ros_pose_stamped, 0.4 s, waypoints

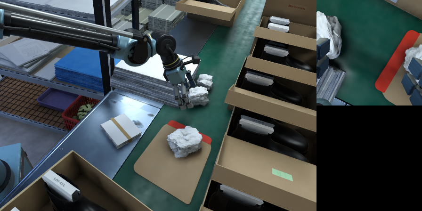R 1077 -14 875, 42 -21 -88, -49 -87 -2, 118. Camera 702 -650 1512, 26 68 -69, 94 -33 3
pose: {position: {x: 1.0767, y: -0.0140, z: 0.8752}, orientation: {x: 0.938, y: -0.250, z: 0.236, w: 0.050}}
gripper: {position: 0.1183}

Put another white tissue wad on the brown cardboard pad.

pose: {position: {x: 1.1588, y: 0.0648, z: 0.8605}, orientation: {x: 0.940, y: -0.315, z: 0.124, w: 0.042}}
